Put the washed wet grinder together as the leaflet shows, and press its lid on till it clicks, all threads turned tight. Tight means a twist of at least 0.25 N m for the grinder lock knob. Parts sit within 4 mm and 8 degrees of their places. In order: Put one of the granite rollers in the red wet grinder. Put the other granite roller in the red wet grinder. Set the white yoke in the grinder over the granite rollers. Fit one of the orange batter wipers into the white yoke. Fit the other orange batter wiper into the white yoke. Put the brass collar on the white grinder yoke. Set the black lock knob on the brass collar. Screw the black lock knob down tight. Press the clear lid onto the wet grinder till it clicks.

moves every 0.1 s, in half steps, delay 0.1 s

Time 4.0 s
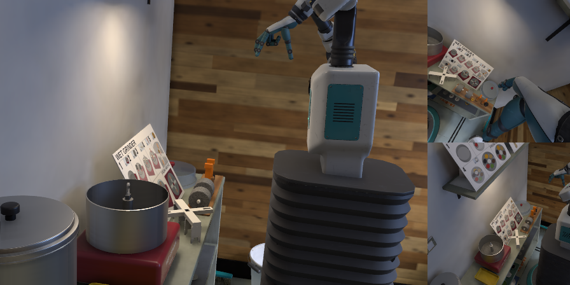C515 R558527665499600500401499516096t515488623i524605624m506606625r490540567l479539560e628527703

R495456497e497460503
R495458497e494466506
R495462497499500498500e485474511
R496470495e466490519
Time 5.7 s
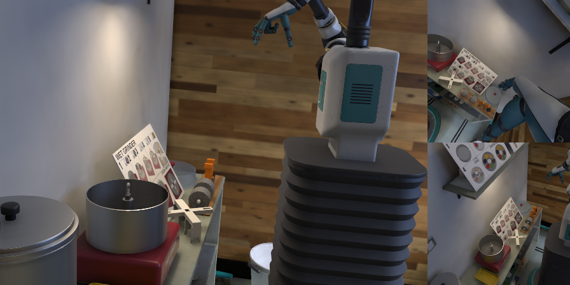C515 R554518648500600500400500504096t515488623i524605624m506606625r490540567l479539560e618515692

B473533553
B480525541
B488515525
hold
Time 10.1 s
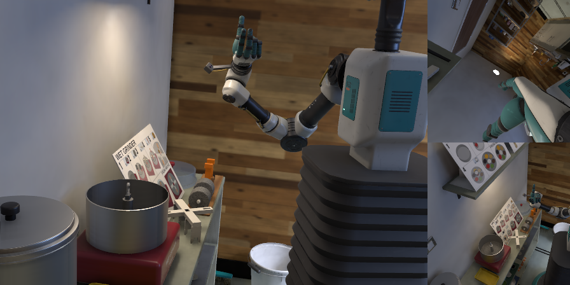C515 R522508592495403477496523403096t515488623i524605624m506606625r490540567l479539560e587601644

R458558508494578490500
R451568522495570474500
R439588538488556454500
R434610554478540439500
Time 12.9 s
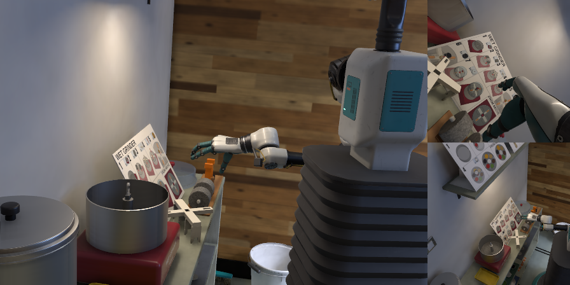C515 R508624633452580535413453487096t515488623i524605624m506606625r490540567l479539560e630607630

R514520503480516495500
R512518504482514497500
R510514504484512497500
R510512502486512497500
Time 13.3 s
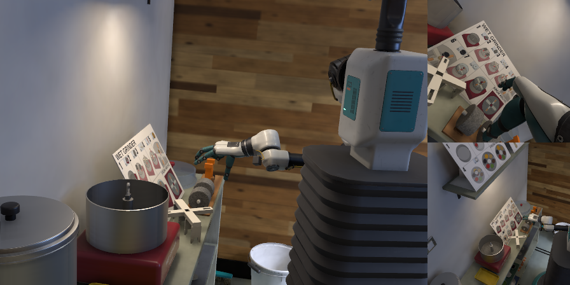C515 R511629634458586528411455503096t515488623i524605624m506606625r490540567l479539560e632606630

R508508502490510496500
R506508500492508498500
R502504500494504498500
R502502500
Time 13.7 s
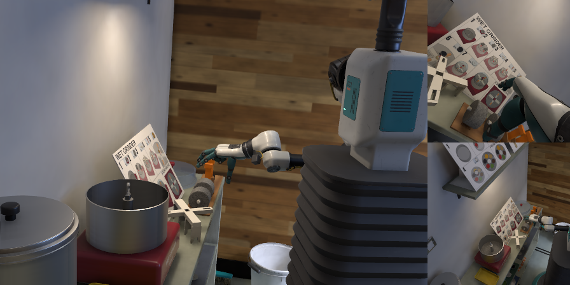C515 R513631634461589524410457512096t515488623i524605624m506606625r490540567l479539560e632606629

R500498498500502500500
hold
hold
hold
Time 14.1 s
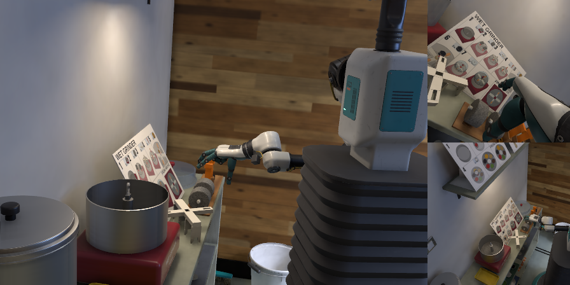C515 R513631634461589524411458514096t515488623i524605624m506606625r490540567l479539560e633606629

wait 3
R498496496
hold
hold
R500498498
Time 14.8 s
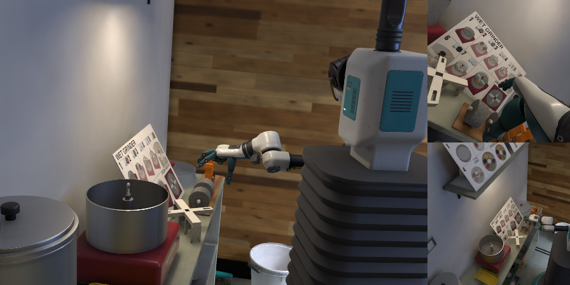C515 R513631634461589524411458514096t515488623i524605624m506606625r490540567l479539560e632606629

Rt500502501i500497501m500498500
Rt500505501i500495501m500495500
Rt500504501m500495500
Rt500505501m500499500
Rt500501500m500498500
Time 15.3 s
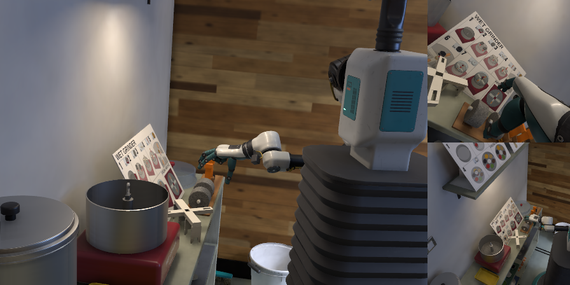C515 R513631634461589524411458514093t515494624i524600625m506602625r490540567l479539560e632606629

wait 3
R488528500
R476560505500498500500
R470576507
R470570507
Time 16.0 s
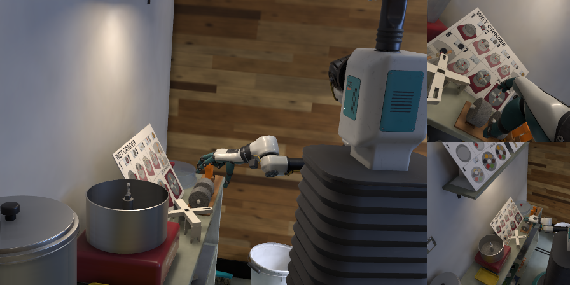C515 R510639635461589523410458513092t515493624i524600625m506600625r490540567l479539560e629608627

R474560509
R476554509
R480544509
R484536507
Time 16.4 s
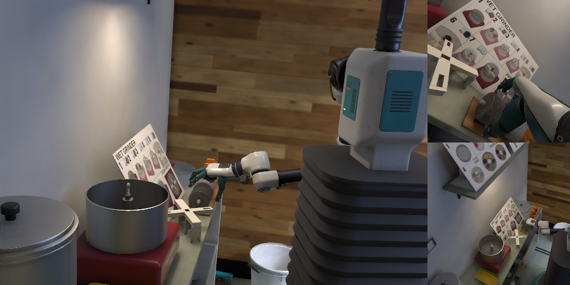C515 R505652637461589523410458513092t515493624i524600625m506600625r490540567l479539560e624610625

R488522504
R494512502
hold
hold
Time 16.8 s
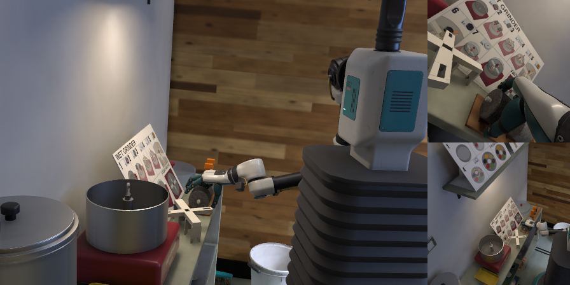C515 R503657638461589523410458513092t515493624i524600625m506600625r490540567l479539560e622610625

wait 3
Rt500506500i500495500m500495500
hold
Rt500506500i500495500m500495500
Rt499506500i500495500m500495500
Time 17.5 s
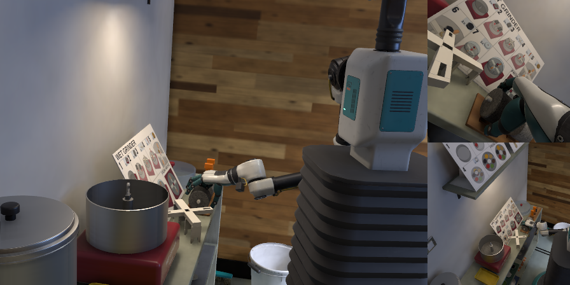C515 R503657638461589523410458513082t516499624i524595625m506596625r490540567l479539560e622610626

Rt499506500i500495500m500495500
Rt500506500i500495500m500495500
Rt500501500i500499500m500499500
Rt501514501i500494501m500494500r500500498l500501499
Rt501527499i499488501m500488499r500500497l500500497
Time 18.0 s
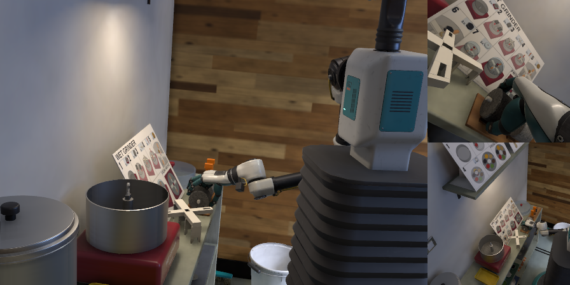C515 R503657638461589523410458513073t515504624i524591625m506592625r490540566l479539559e622610626

Rt502536496i499483500m500483498r500500497l501500497
R498498498t502534495i499483500r500500497l501500497
Rm500483498r500500497
Ri499482500r500500497l500500498
R498492500r500500497l500500498
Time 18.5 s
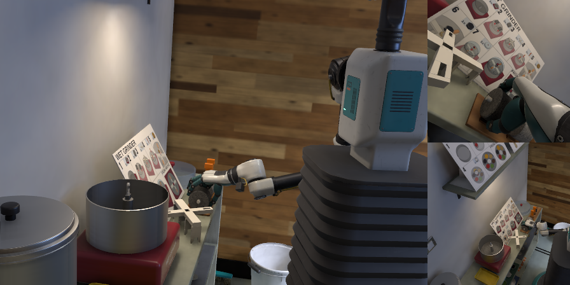C515 R503657638461589523410458513070t515506625i524591626m506591625r490540562l479539555e622610625

R498466500
R496436498500500500500t502534495r500501497l500501498
R482412497498502500500
R466404499496508500500
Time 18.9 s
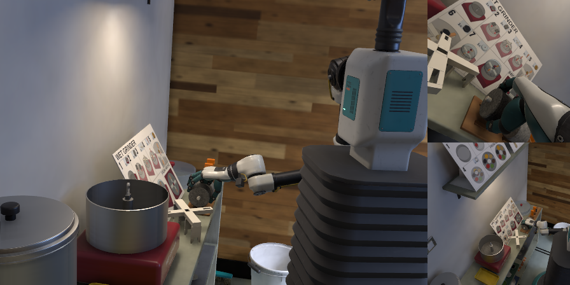C515 R503650638462590523410458514070t515505625i524590626m506590625r490540558l479540553e622610627

R442402502494514500500i498484500r500501499l500501499
R428406505494518498500
R422402503492518496500
R428400499492518494500i499484499r499501499l500501499
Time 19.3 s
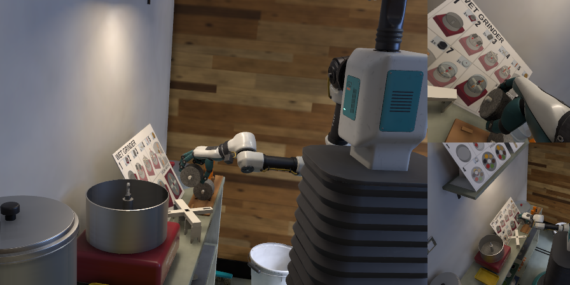C515 R490631640465591522412460525070t515505625i523590626m506590625r490541557l478541552e605612626

R436394498494518492500
R442388498496520488500
R452384498497520484500
R460380497499522480500
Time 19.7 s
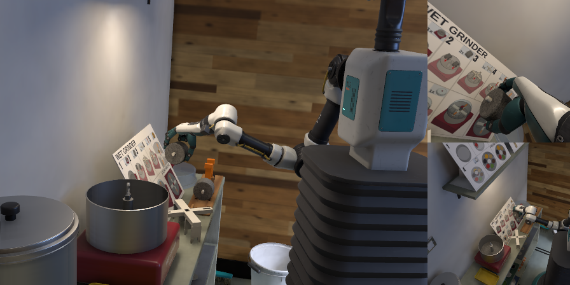C515 R477611640474594521413468538070t515505625i524590626m506590625r490542556l478542551e579609620

R472378499499526478500
R486386499501528476500
R498408498501522482500
R504440498502514488500
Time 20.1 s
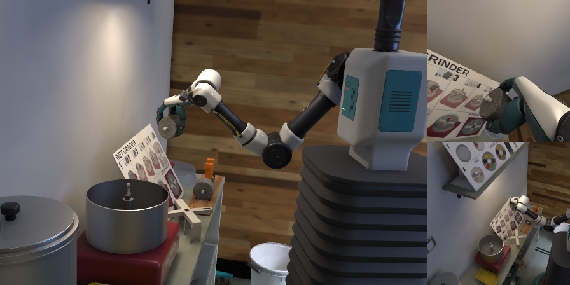C515 R473589640494597524418482554070t516505625i524590626m506590625r490542556l478542551e555596611

R504470500
R502486498500502498500
hold
hold
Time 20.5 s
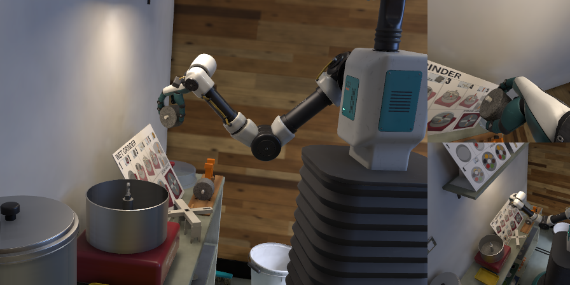C515 R473584640499597524419485557070t516505625i524590626m506590625r490542556l478542551e552594610

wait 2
R504492498
R506492498
hold
R504492498
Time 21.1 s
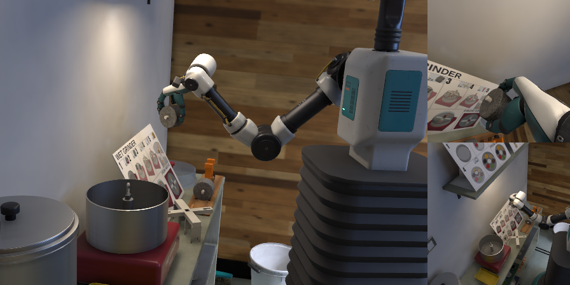C515 R473584640499597524419485557070t516505625i524590626m506590625r490542556l478542551e552594610

hold
hold
Rt500535495r500501499 B500502503
B499506513
B498511528
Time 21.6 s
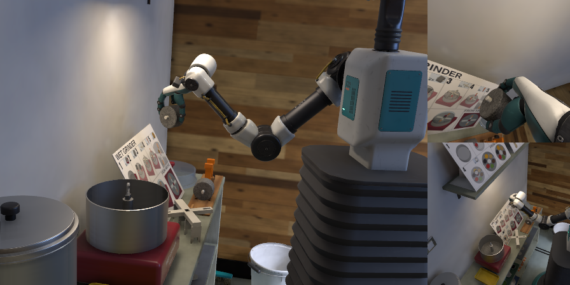C515 R473584638499597524419485556070t515505625i524590626m506590625r490543556l478542551e551594608

B497517543
B496523554
B495528565
B495530572
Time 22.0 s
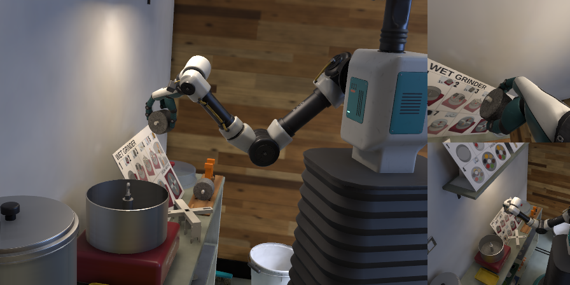C515 R465584606495597523411485543070t514505625i524590626m506590626r490543556l478542551e547594589

B494531575
B494531575
R503494505 B494531574
B495527566
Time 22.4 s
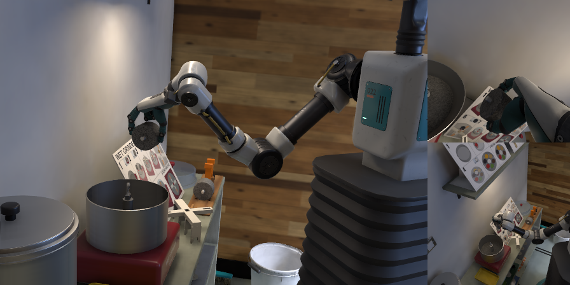C515 R462584560490597522404485523070t514505625i524590626m506590626r490543556l478542551e546594561

Rt502534495 B495524557
B496519546
B498514533
B499507518
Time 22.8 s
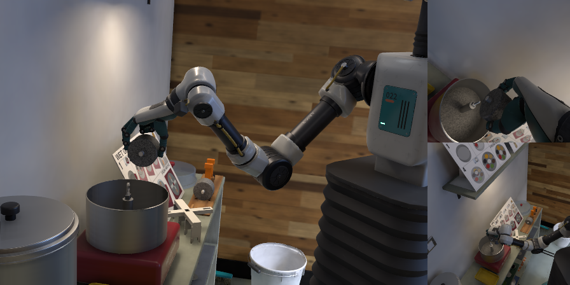C515 R466584531487597520402485509070t515505625i524590626m506590626r490543556l478542551e548594544

hold
hold
hold
hold
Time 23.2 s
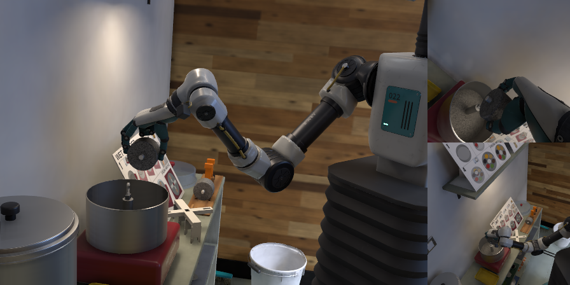C515 R465584530487597520401485509070t515505625i524590626m506590626r490543556l478542551e548594543

hold
hold
hold
hold
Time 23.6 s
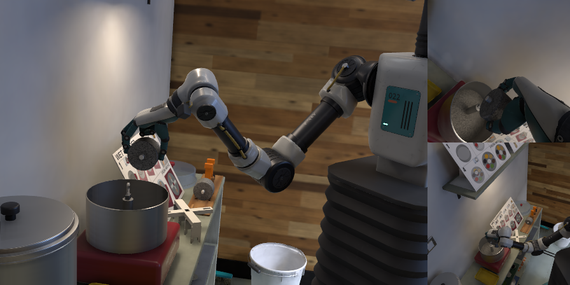C515 R466584529487597520401485508070t515505625i524590626m506590626r490543556l478542551e548594542

R499494497501500498500
R485500478499504490500
R465508459497506480500
R450524457497508480500
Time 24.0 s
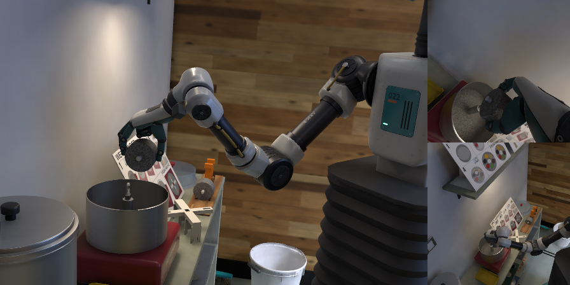C515 R462586525495598519401492511070t515505625i524590626m506590626r490543556l478542551e545590538

R445538471499508486500
R459536487502506492500
R476520498
R493504501
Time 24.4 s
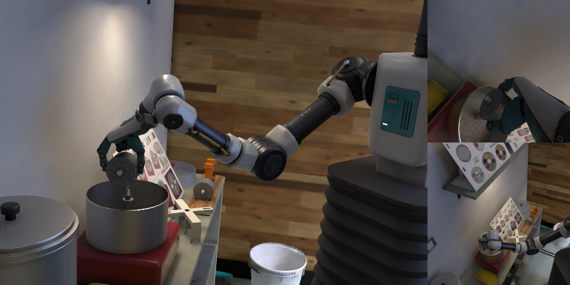C515 R453593521503598520401500515070t515505625i524590626m506590626r490543556l478542551e541584535

R502496501
hold
R503494499500500500500
hold
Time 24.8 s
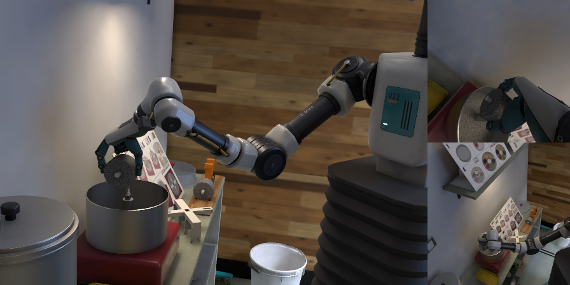C515 R453594521503598520401500515070t515505625i524590626m506590626r490543556l478542551e541584535

hold
hold
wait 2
R504526497
R506562494
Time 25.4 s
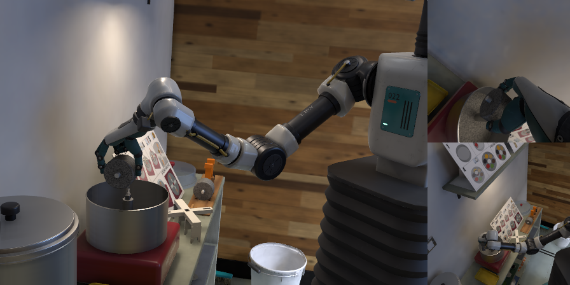C515 R453594521503598519401500515070t515505625i524590626m506590626r490543556l478542551e541584536

R506584494
R504578497
R503578499
R504578500
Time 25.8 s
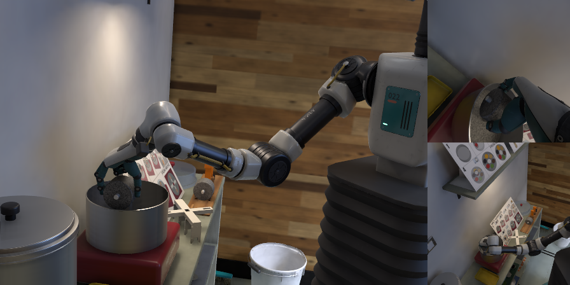C515 R453610521503598520401500515070t515505625i524590626m506590626r490543556l478542551e545589537

R504564500
R503548499
R503530499
R503520499
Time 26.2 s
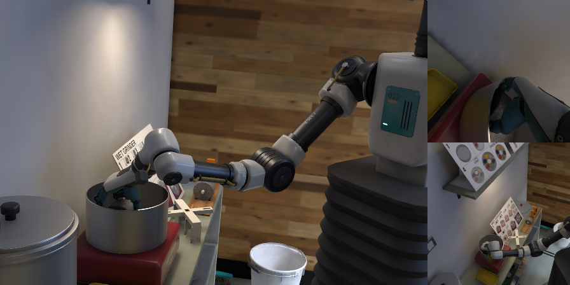C515 R453626521503598520401500515070t515505625i524590626m506590626r490543556l478542551e549593539

R503510499
R503502499
hold
Rt503534495m499484498
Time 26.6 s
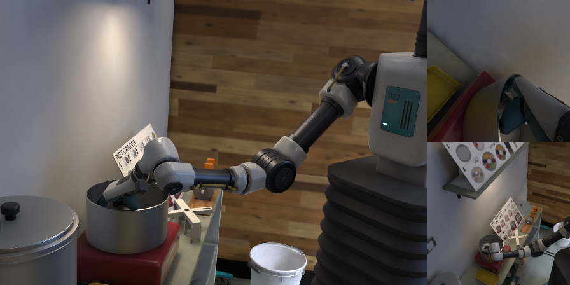C515 R453629521503598520401500515070t515505625i524590626m506590626r490543556l478542551e549593539

hold
hold
R503496499t500518499i500491500m500492499
Rt499500500i500499500m501500500
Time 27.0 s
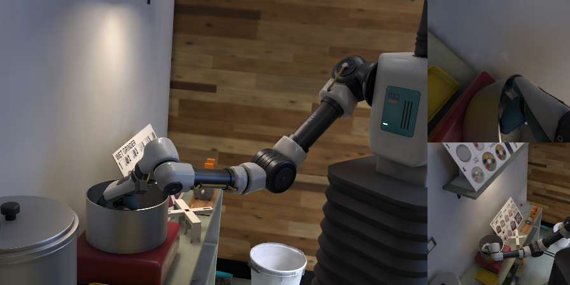C515 R453629521503598520401500515071t516505625i524590625m506590626r490543556l478542551e549593539

Rt499498500i500502500m500502500
Rt499496500i500504500m500504500
Rt499493500i500507500m500507500r500499502l500499501
Ri500504500m500504500r500498506l501497503
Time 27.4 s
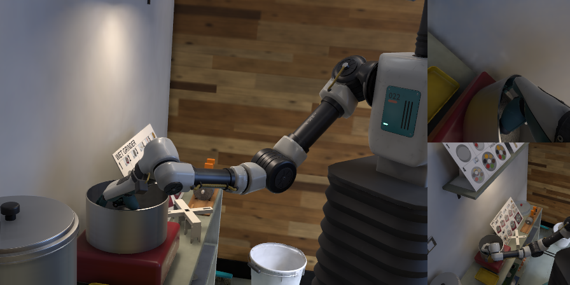C515 R453629521503598520401500515081t515499625i524595625m506595626r490542556l478542551e549593539

Rt500497500i500501500r500498506l500499504
Rt500501500m500499500r500500502l500499503
R504480500r500499503l500501504
R504448500r500499503
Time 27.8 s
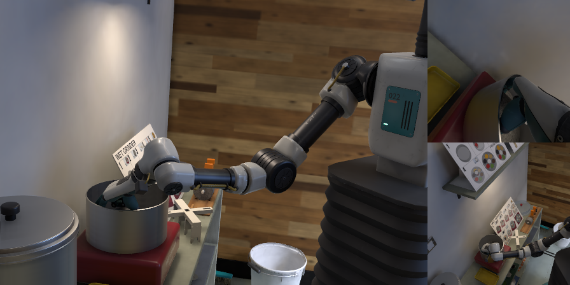C515 R453628521503598520401500515084t515497625i524597625m506596626r490541561l478540556e549593539

R502424501l501500502
R502416501r500500502l500500501
R504418500r500500502
R503418499l500499501
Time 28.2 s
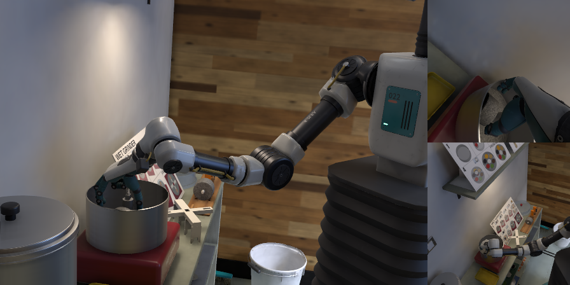C515 R453613521503598519401500515084t515498625i524597625m506596626r490540565l478540558e546590538

R503428499r500501501
R503446499
R504470500l501500501
hold
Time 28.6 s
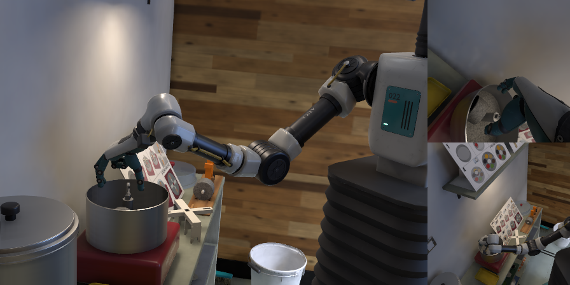C515 R453602521503598519401500515084t515498625i524597625m506596626r490540566l478539559e543587536

R503494499
hold
hold
B500500496
B499502485
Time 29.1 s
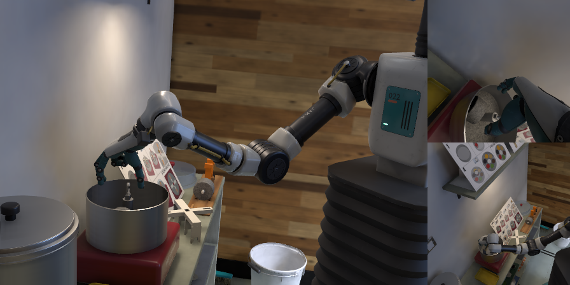C515 R453602521503598520401500515084t515498625i524597625m506596626r490541566l479539560e543586536

B498504469
B498505454
B498507442
B497508432
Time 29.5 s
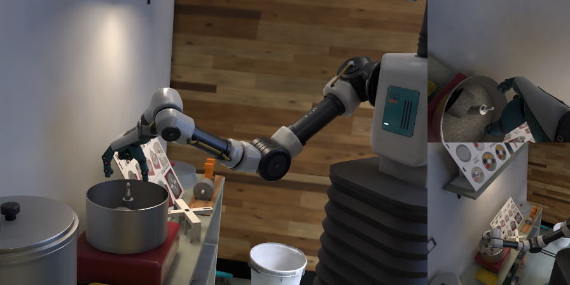C515 R455602542505598519404500527084t515498625i524597625m506596626r490541566l479539560e547587546

B497508428
B497508429
B497508433
B497507442
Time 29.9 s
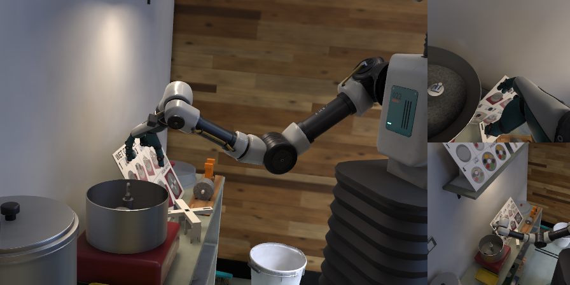C515 R465602575509598517411500546084t515498625i524597625m506596626r490541566l479539560e555587560

B498505455
B498503471
B499501486
hold
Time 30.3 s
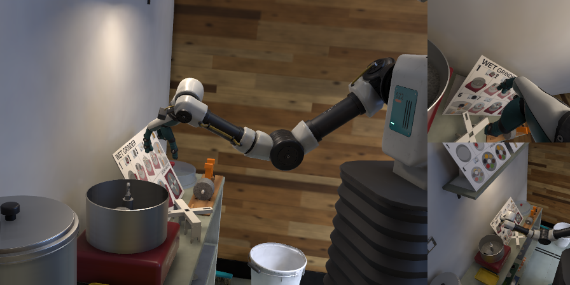C515 R471602590511598516416500554084t515498625i524596625m506596626r490541566l479539560e560586567

hold
hold
hold
hold
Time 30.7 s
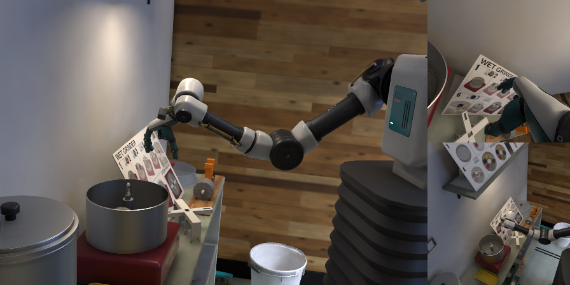C515 R471602590511598517416500554084t515498625i524596625m506596626r490541566l479539560e560586567

hold
hold
R511516537502498500500t500496500i500504500m500504500
R521536576504496500500
R529548598504496500500
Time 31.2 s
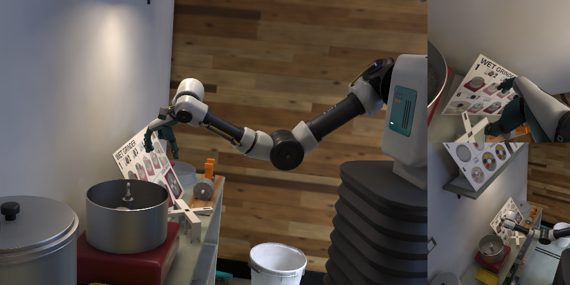C515 R472603592511598517416500554086t515496625i524598625m506597626r490541566l479539560e560587569

R529544596504494502500
R533542595506492502500
R536540591506490502500
R538538591506490500500
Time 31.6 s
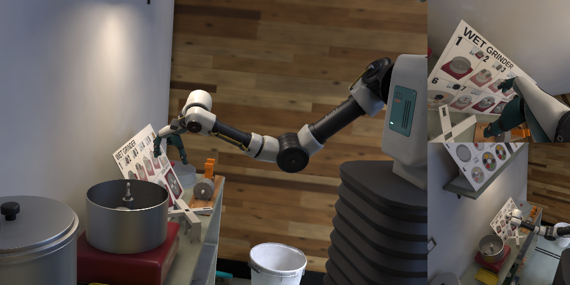C515 R478614615509597521413497549092t515493625i524601625m506600626r490541566l479539560e573595590

R542538591506488500500
R546536591506486500500
R550536592506482500500
R554532588504480498500
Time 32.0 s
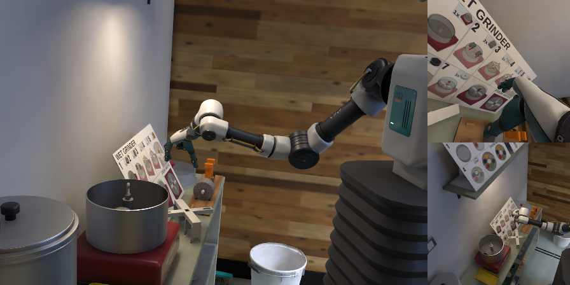C515 R487623634507596526409495540092t515493625i524601625m506600626r490541566l479539560e587594609

R560532584502478498500
R567532579500474496500
R569532571496472496500
R555522550494478496500
